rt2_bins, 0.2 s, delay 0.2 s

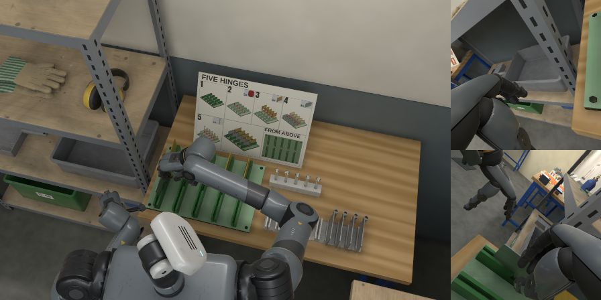R 494 121 131, 0 6 -100, 13 99 6, 14, tips 17 32 123, 25 62 125, 6 62 124, -13 41 67. L 386 295 56, 0 0 -100, -82 -57 0, 96, tips 17 13 122, 29 -106 123, 6 -107 125, -18 -107 121. Base. Camera -193 -179 1537, 50 8 -86, 11 -99 -3

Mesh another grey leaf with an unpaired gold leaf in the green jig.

0 121 92 128 128 128 128 218 128 128 128 128 128 128 128 128 128 128 128 128 128 128 128 128 128 128 0 128 128 128 128 128 128 128 128 128 128 128 128 128 128 128
